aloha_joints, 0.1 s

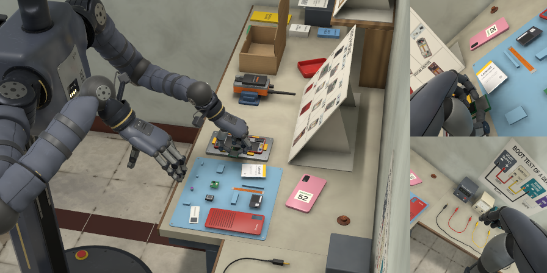R joints 74 73 -44 133 76 -95 54, 430 -281 366, 0 0 -100, 100 0 0, 96, tips 15 -12 123, 21 106 124, 4 106 125, -13 107 122, -28 104 102. L joints 13 31 -30 112 12 -75 38, 504 197 35, 0 0 -100, -100 0 0, 11, tips 18 -28 107, 18 -64 108, 7 -45 64, -10 -41 57, -22 -42 52. Torso joints 746. Base. Camera 841 -1369 1339, -21 76 -61, 97 23 -4
[0.228, 0.547, -0.526, 1.949, 0.217, -1.309, 0.657, 0.11, 0.018, -0.028, 0.107, 0.018, -0.064, 0.108, 0.007, -0.045, 0.064, -0.010, -0.041, 0.057, -0.022, -0.042, 0.052, 1.289, 1.266, -0.776, 2.329, 1.320, -1.660, 0.948, 1.00, 0.015, -0.012, 0.123, 0.021, 0.106, 0.124, 0.004, 0.106, 0.125, -0.013, 0.107, 0.122, -0.028, 0.104, 0.102, 0.746, 0.000, 0.000, 0.000]

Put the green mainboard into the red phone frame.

[0.271, 0.595, -0.475, 1.845, 0.316, -1.234, 0.586, 0.00, 0.018, -0.030, 0.105, 0.019, -0.059, 0.106, 0.007, -0.045, 0.064, -0.010, -0.041, 0.058, -0.021, -0.041, 0.052, 1.288, 1.268, -0.775, 2.330, 1.321, -1.658, 0.947, 1.00, 0.015, -0.012, 0.123, 0.021, 0.106, 0.124, 0.004, 0.106, 0.125, -0.013, 0.107, 0.122, -0.028, 0.104, 0.102, 0.746, 0.000, 0.000, 0.000]
